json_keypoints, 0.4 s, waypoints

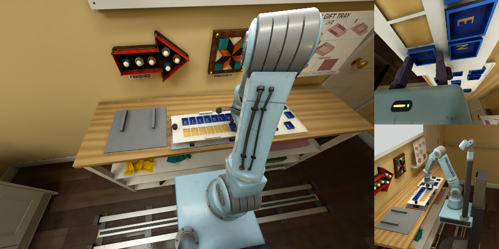R 398 -131 69, -1 -1 -100, 100 0 -1, 49. Base. Camera 13 175 614, 59 -8 -80, -13 -99 0
{"arm": {"points": [399.4, -129.6, 188.9, 363.6, -130.9, 69.2, 432.9, -131.0, 68.5]}, "base": [0.0, 0.0, 0.000]}

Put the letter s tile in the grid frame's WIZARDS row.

{"arm": {"points": [399.5, -129.0, 186.6, 358.6, -130.3, 67.0, 438.0, -130.4, 66.2]}, "base": [0.0, -0.2, 0.000]}
